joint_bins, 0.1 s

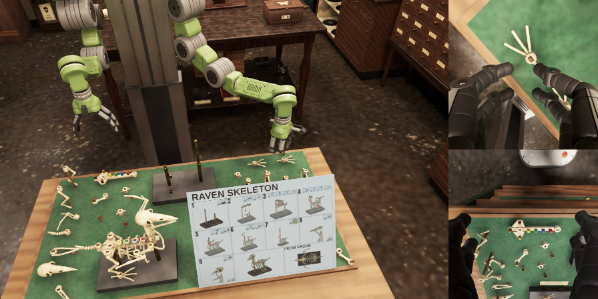R joints -1 -64 96 86 106 163 16, 336 -194 203, 0 0 -100, -1 100 0, 126, tips 18 -73 147, 18 72 147, -18 72 147, -18 -72 147. L joints 39 1 55 44 134 124 -121, 438 503 73, -3 4 -100, 78 -62 -5, 23, tips 18 20 146, 18 -20 146, -18 -20 146, -18 20 147. Torso joints 835. Base. Camera 1360 178 979, -72 8 -69, 14 99 -4

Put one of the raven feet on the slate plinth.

127 133 124 125 132 124 123 219 128 129 128 128 127 128 128 127 128 128 129 128 127 131 123 127 131 123 132 48 128 128 128 128 128 128 128 128 128 128 128 128 128 128 128 128
